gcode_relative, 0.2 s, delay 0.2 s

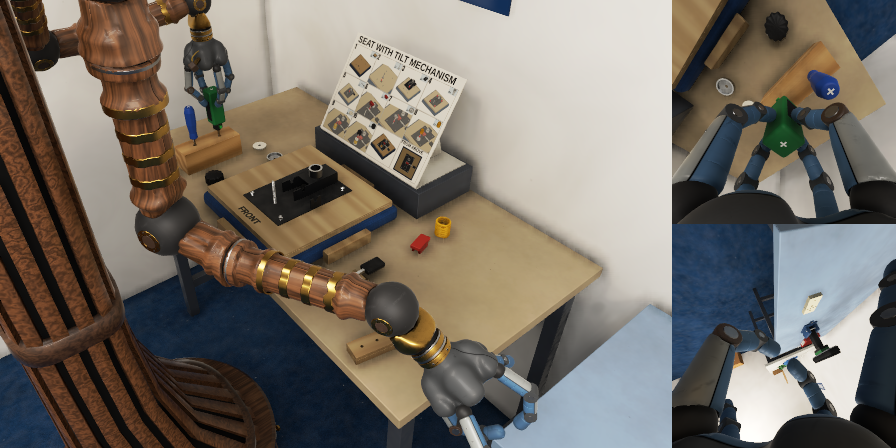R 363 -771 942, 35 -66 -67, 49 -48 73, 21, tips 0 -20 163, 146 0 158, 0 20 163, -143 0 161. L 505 459 999, 1 0 -100, -100 -2 -1, 38, tips 0 28 180, 29 0 180, 0 -30 180, -29 0 180. Base. Camera -158 -1012 1772, 47 62 -62, 79 -61 -2

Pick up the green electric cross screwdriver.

T1 G91 G1 X0.0 Y0.0 Z0.0 A0.0 B0.0 C0.0 S21.5
T2 G91 G1 X0.0 Y0.0 Z0.0 A0.0 B0.0 C0.0 S20.6
T2 M100 (thumb) 0.0 4.6 3.5
T2 M100 (index) 6.4 0.1 5.4
T2 M100 (middle) 0.1 -6.4 4.6
T2 M100 (ring) -5.5 0.1 5.4
